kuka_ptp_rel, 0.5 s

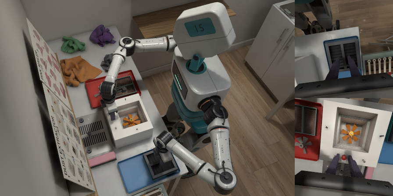R joints 94 9 -90 72 -86 91 -122, 513 -12 135, 0 0 -100, -10 100 0, 37. L joints 106 75 -112 136 -91 83 -113, 312 289 86, 0 0 -100, -12 99 0, 32. Torso joints 338. Base. Camera 541 709 1386, -17 -52 -84, -96 26 3

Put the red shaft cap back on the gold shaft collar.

R: GRIP(0.0)
